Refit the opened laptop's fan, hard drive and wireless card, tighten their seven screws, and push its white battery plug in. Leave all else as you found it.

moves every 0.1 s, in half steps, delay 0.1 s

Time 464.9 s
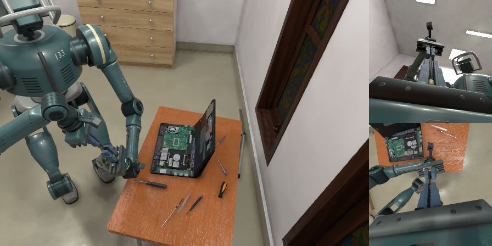C544 R432664391527594521507520402003e351644360 L436674392473406479493480598009e447699474

hold
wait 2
R500500500502504501500
R500500500502508501500
R500500500500502500500
R500500500498494499500
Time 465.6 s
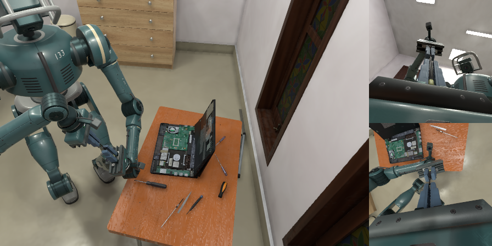C544 R432664391527594521504520402003e351644360 L436674392473406479493480598009e447699474

hold
R502502501
hold
R500500500
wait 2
R500498500502504501500
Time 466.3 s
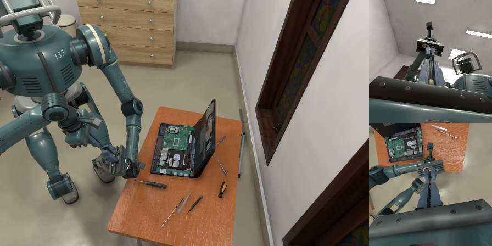C544 R432665391527594521507520402003e351644360 L436674392473406479493480598009e447699474

R500498500502508501500
R500498500500502500500
R500500500498494499500
hold
R500502500
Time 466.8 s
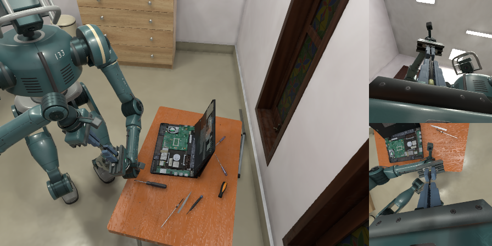C544 R432664391527594521506520402003e351644360 L436674392473406479493480598009e447699474

hold
hold
hold
R500500500500500500510
hold
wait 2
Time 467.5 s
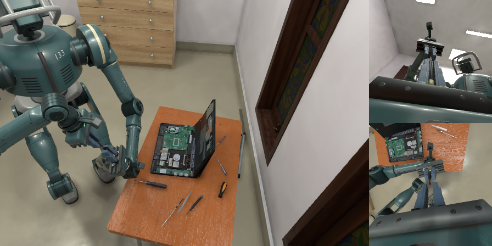C544 R432665391527594521506520402013e351644360 L436674392473406479493480598009e447699474

hold
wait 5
L502506501
L505512502
L512520497507506503500
L522524490517512506500
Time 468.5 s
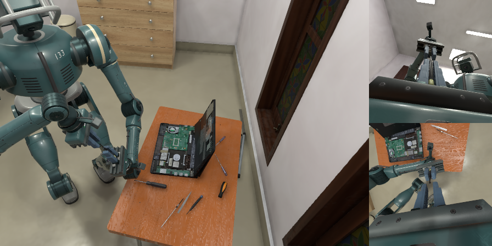C544 R432664391527594521506520402013e351644360 L437676392473406478494479598009e447699474

L538524474534524511500
L553520456553536520500
L566518442567546531500
L575520437577548539500
L582528441579546549500e563466544
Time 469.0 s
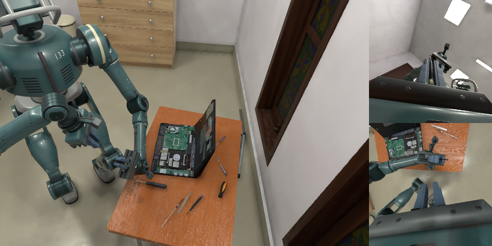C544 R432664391527594521506520402013e351644360 L452682381479420443533439572009e456696481

L584536451578540555500e564460543
L586544462576532564500e561458545
L585552473573526571500
L585560486570516578500
R500498500 L587564498566508581500
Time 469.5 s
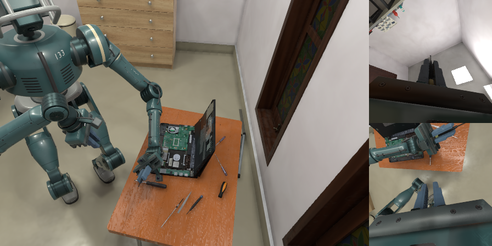C544 R432665391527594521506520402013e351644360 L474694371493463407584448514009e471686492

R496488498 L585566512564498582500
R495478496 L583568525560490585500
R496474494501498498500 L580572541558480586500
R502478495502498495500 L574570549553474581500
R513498501502498492500 L554558549542474567500
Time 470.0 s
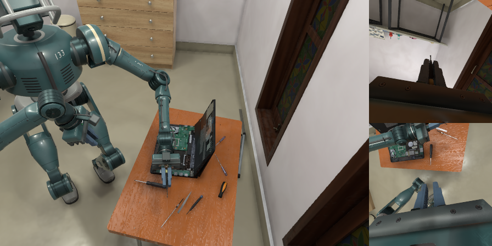C544 R432660390528593522508521402013e351642359 L495712379511518402598516514009e478677503

R523518506502498490500 L541544545532474554500e470540532
R528530511505498489500 L535538544527474543500e464544525
R534540511506496487500 L538540552528470546500
R551570523507494481500 L544548573533458557500
R567600535505496474500 L545554593539444568500
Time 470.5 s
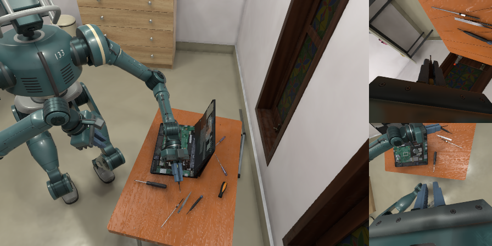C544 R441669394538588527513524404013e352650361 L505723393519551416572550547009e471684510

R570612543504496471500 L542554610541434569500
R565612550503496470500 L534548619543430566500e506486525
R560612556502496468500 L525542628542424563500
R555610563500496467500 L517532631540420556500
R548608568498496466500 L504524636542418552500
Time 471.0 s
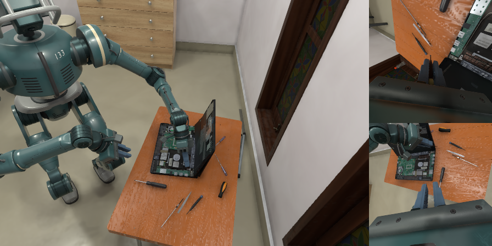C544 R457698407559574531524521405013e353672370 L513734425520588456494545589009e472682517

R542606576496498465500 L496518634542418548500
R532600585493498466500 L491516626539422540500
R525594590491500467500 L487518611536430532500
R518580590491500467500 L487522582529450524500
R513566583489500471500 L492526551518468515500
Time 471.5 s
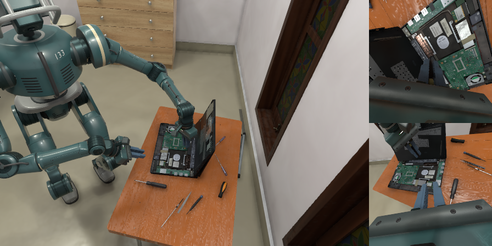C544 R466723429578555529530507405013e351692388 L511739454503600496431505572009e472679521

R507546562492500479500 L496526523508486506500
R503528541495500487500 L498520505
R501512518
R499502506499500497500 L500504500500500500500
hold
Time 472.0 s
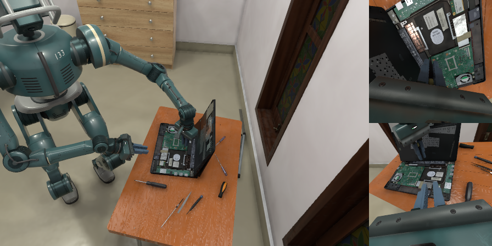C544 R467729439584547527530500405013e349699398 L511743457500600500426500567009e471680521

hold
L501498498e508488502
Le519472507
Le527458508
L500500500e528454506
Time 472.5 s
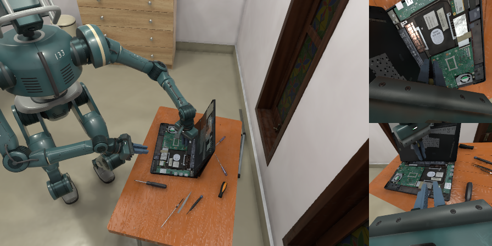C544 R467729438584547527530500405013e349699398 L511743457500600500426500567009e475676522

R500500500 Le524456505
Le522458501
L499500502e521460498
Le519462498
Le518466495
